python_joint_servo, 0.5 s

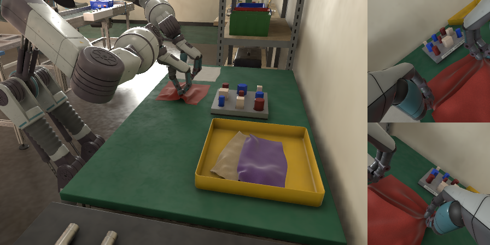R joints 86 26 -90 123 -155 94 -90, 553 86 848, -1 0 -100, 100 7 -1, 0, tips 22 65 149, 32 80 154, 6 66 150. L joints 74 76 -76 130 32 -55 63, 564 290 847, 1 -1 -100, -99 14 -1, 0, tips 23 -55 148, 30 -66 154, 7 -54 149. Torso joints 470. Base. Camera 840 -1034 1303, -20 86 -47, 97 23 0
right.servo_j([1.500, 0.448, -1.573, 2.140, -2.700, 1.636, -1.573])
right.gripper.move(0.000)
right.move_thumb(0.022, 0.065, 0.149)
right.move_index(0.032, 0.080, 0.154)
right.move_middle(0.006, 0.066, 0.150)
left.servo_j([1.285, 1.318, -1.331, 2.272, 0.560, -0.955, 1.091])
left.gripper.move(0.000)
left.move_thumb(0.023, -0.055, 0.148)
left.move_index(0.030, -0.066, 0.154)
left.move_middle(0.007, -0.054, 0.149)
torso.move(0.470)
base.move(0.000, 0.000, 0.000)

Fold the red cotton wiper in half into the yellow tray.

right.move_thumb(0.026, 0.089, 0.135)
right.move_index(0.030, 0.059, 0.146)
right.move_middle(0.007, 0.064, 0.149)
left.servo_j([1.279, 1.317, -1.331, 2.283, 0.549, -0.964, 1.102])
left.gripper.move(0.002)
left.move_thumb(0.021, -0.037, 0.153)
left.move_index(0.030, -0.079, 0.154)
left.move_middle(0.006, -0.082, 0.154)
